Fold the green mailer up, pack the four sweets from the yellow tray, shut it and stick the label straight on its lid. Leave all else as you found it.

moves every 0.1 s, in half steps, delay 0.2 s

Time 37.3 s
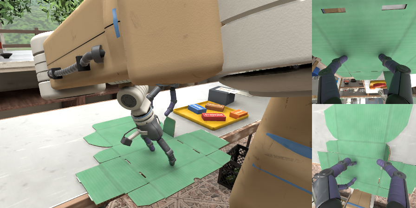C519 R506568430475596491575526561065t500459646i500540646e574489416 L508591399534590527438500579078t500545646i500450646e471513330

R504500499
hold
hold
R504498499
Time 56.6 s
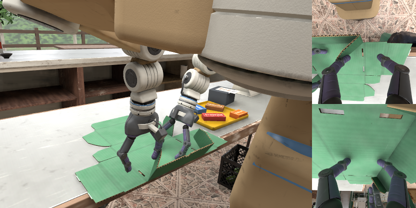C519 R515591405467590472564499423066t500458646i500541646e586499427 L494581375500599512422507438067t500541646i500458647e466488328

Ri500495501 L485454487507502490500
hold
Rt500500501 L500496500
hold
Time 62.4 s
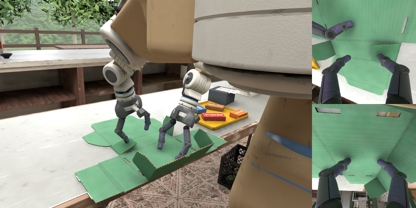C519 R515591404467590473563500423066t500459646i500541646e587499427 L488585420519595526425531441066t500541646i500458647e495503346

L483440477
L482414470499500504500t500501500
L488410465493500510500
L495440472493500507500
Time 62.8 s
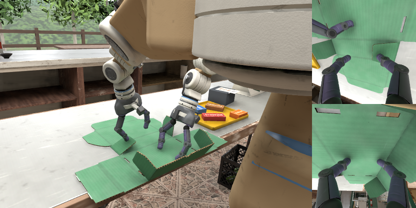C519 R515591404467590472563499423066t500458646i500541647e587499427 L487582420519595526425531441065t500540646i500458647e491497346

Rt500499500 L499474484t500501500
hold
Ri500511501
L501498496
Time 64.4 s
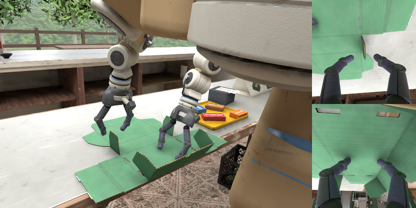C519 R515591404467590472563500423066t500459646i500541647e587498427 L471575407484598513422496437049t500533646i500467646e491490346

Ri500510501 Lt500495500i500505500e511514506
L501498496t500495500i500505500e501502501
Lt500495500i500505500e503504500
Lt500495500i500505500
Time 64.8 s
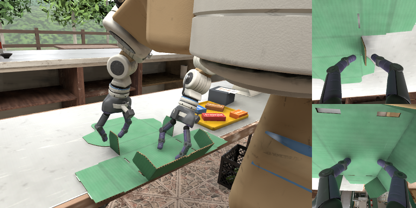C519 R515591404466590473563500422066t500459646i500542646e587499427 L470581408484598513422495437036t500525646i500473646e495497347

Lt500495500i500505500
Lt500495500i500505500
Lt500495500i500505500
L501498493t500495500i500505500
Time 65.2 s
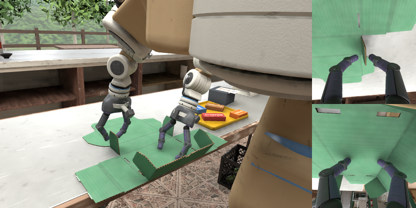C519 R515591404466590473563500422066t500459646i500542646e587499427 L470581408483598513422495437025t500520646i500478646e495496347

Ri500509502 Lt500495500i500505500
Lt500495500i500505500
Lt500495500i500505500
Lt500495500i500505500
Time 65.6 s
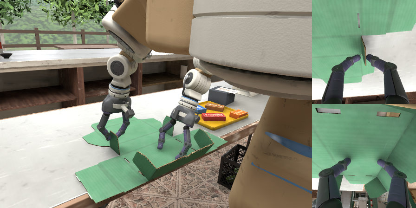C519 R515591404466590473563500422066t500459646i500542646e587499427 L470581408483598513422495437012t500513646i500485647e494496347

Lt500495500i500505500
Rt500499500 Li500505500
Lt500499499i500503499
L501498493t500496497i500507496
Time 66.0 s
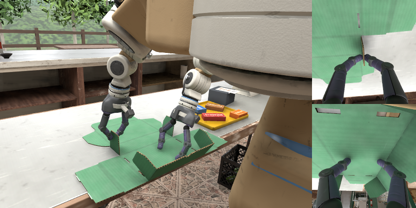C519 R515591404467590472563500423066t500458646i500541647e587499427 L470581408483598513422495437001t500507646i500490647e494496347

L500498492t500492496i500512494
Ri500509501 Lt500491496i500512494
hold
hold
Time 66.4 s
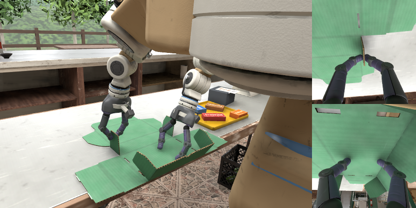C519 R515591404467590472563500423066t500458646i500541647e587499427 L470581408483598513422495437000t500507646i500491646e494496347

L504496487501498501500
L509492483504500501500
L516486479508502500500
L520482475514502500500
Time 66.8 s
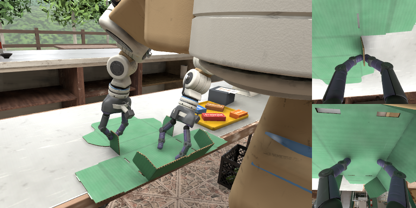C519 R515591404467590472563500423066t500458646i500541647e587499427 L470581407483598513423495437000t500506646i500491646e492495346

Rt500498500 L526482469517502500500
L531486466517502500500
Rt500499500i500503500 L533492462517502500500
Rt500505500i500487499 L534496461518502502500
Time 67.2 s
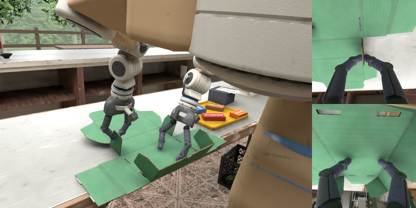C519 R515591404467590472564500423068t500460646i500545647e587498427 L473578403482596522422500437000t500506646i500491646e477490338

Rt500515498i500470496 L534504461518502502500
Rt500525494i500453489 L534512464517502500500e472508474
Rt500521495i500457489 L531518466516502499500
Rt500504499i500482496 L529522469514504500500
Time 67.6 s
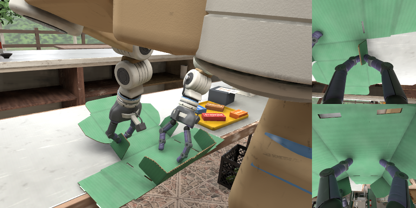C519 R515591403467590472564500423061t500466645i500543646e587499427 L478578396480591536422507438000t500506646i500491646e467489330

Rt500482507i500520507 L523522475511502500500
Rt500464508i500535509 L519524476508502500500
Rt500460506i500529506 L514526480
Rt500464502i500525503 L513524485t500495498i500515494
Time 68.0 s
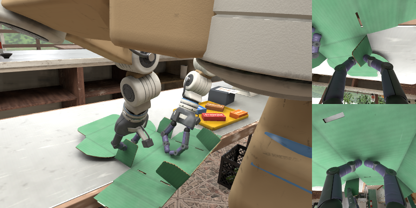C519 R516592404467590473563500423010t500485640i500512641e587499427 L483581391480587546421514440000t500505645i500489647e463492326

Rt500474499i500521501
Rt500489499i500520501
Rt500498500i500519501
Rt500512501i500517502
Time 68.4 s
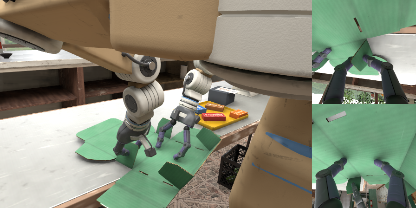C519 R515591404466590473563501423073t500445646i500534645e587499427 L484584389480585548421515441000t500504644i500488647e463495325

R507510496501500499500t500515501i500517502
Rt500516501
R506508494t500513500
R509490494t500511500i500509501 L499500493
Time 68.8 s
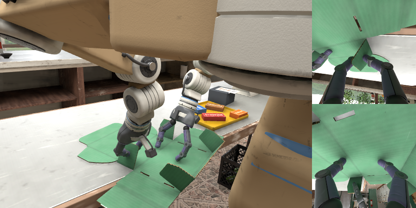C519 R515591404467590473563500422078t500449646i500543646e587499427 L485584388480586548421515441000t500504644i500489647e463495325

R509470494i500507501 L494494491
R503460497t500502500i500498501 L490494498499500501500t500496499i500516492
R503468494t500497500i500490500 L487496510497500503500
R506480494t500496500i500488499 L483498522494498506500
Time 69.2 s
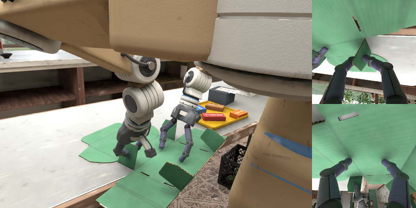C519 R516588404467591473563500422075t500462646i500553647e588497428 L485584388481586548421515441000t500505645i500489647e462494324

R507488493 L479498530494498508500
R506492494t500498500 L474498537494498508500
L471498542494498508500
L476498544494496508500e535498536
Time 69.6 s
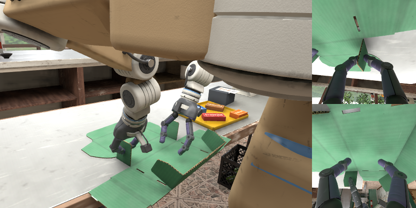C519 R517584403467591473563500422067t500459646i500543646e589494429 L481583392477586545421511440000t500506645i500491646e464494327

L480498539494496508500
L484498532494498508500t500493497i500513494
L490498524
L496498513499500504500
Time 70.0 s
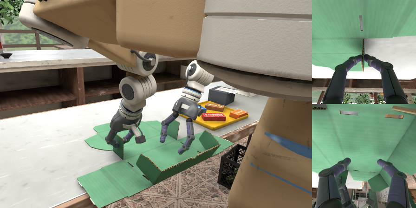C519 R517584402467591473563500422067t500459646i500542646e589494429 L475583401471587540422503438000t500506646i500491646e471493333

hold
hold
hold
R475498477500506500500t500504500i500494500 Lt500496499i500506498
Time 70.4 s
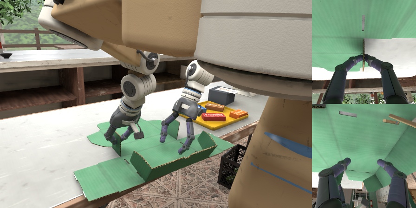C519 R517584403467591473563500422067t500458646i500542646e589494429 L474583404469587538422500437000t500506646i500492646e474494336

R451500456500512500500t500515498i500478497 Lt500499500i500501500
R444504451500514500500t500507499i500490499 Lt500502500i500498500
R452508457500510500500t500497501i500504501 L499498499t500504500i500496500
R458508466t500493501 L497496500493502496500t500509500i500493500
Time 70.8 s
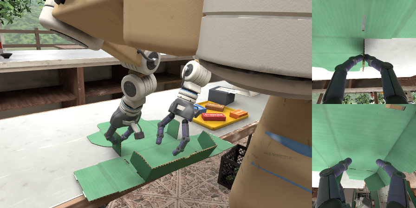C519 R511584398466591474560500420054t500464646i500534646e584495425 L474583404469587538422500437000t500507646i500491646e474494336

R465512473501502501500 L497490503485504490500
R475516480i500503500 L496486504482504487500i500497501
R486518486 L496488504482506487500
R494518491 L496488501482506487500
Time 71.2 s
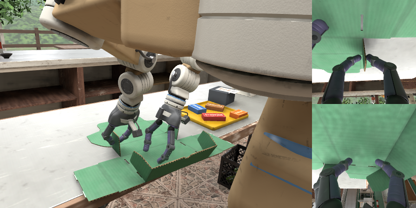C519 R502586391465591476556499417058t500462646i500537647e576498418 L473583405472590534421499439013t500515646i500485646e475493337

R500518497 L496488501482506487500
R501518499 L497488503482506487500
R504516499 L497490503483506486500
R504518499 L500492500
